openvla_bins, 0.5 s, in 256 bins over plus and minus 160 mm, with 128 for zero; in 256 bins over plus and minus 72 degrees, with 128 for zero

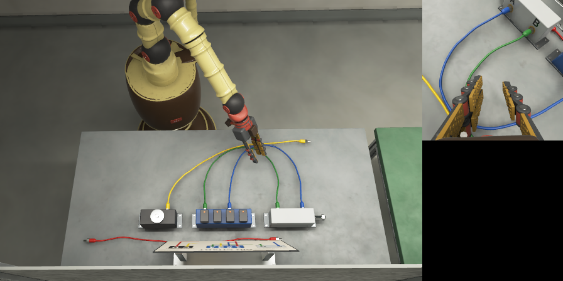R 191 60 1553, 39 72 58, -57 68 -46, 35. Base. Camera 1546, -2 -42 -91

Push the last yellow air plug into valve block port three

217 96 156 142 95 111 69 128 128 128
